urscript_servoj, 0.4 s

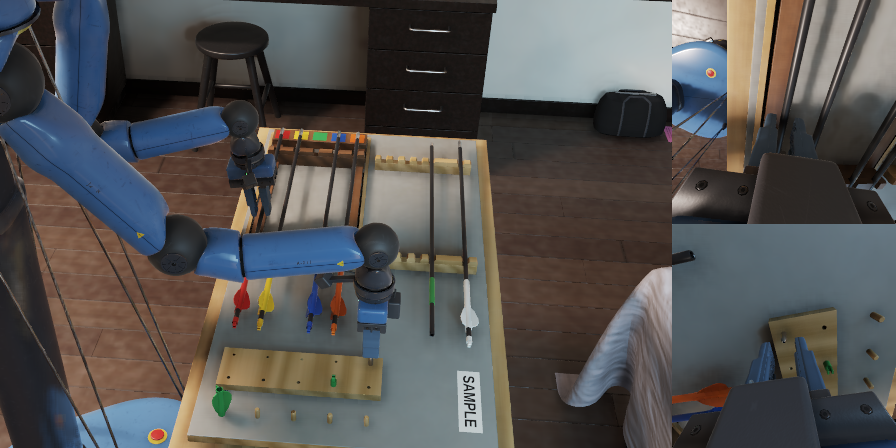R joints -9 30 65 0 -94 8, 605 -135 83, 0 0 -100, 0 -100 0, 26. L joints 11 -19 120 1 -93 79, 347 265 67, 15 1 -99, 99 0 15, 19. Torso joints 793. Base. Camera 626 -1285 1229, -6 79 -61, 100 9 1
servoj([-0.1520, 0.5164, 1.1270, 0.0011, -1.6411, 0.1479]) # right
rq_move(184) # right
servoj([0.1943, -0.3265, 2.0954, 0.0159, -1.6165, 1.3820]) # left
rq_move(204) # left
set_torso([0.793])
set_base([0.000, 0.000, 0.0000])

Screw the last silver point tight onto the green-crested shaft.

servoj([-0.1521, 0.5191, 1.1215, 0.0011, -1.6389, 0.1480]) # right
servoj([0.1636, -0.1761, 2.0391, 0.0148, -1.6873, 1.4141]) # left
set_base([0.000, 0.000, -0.0001])
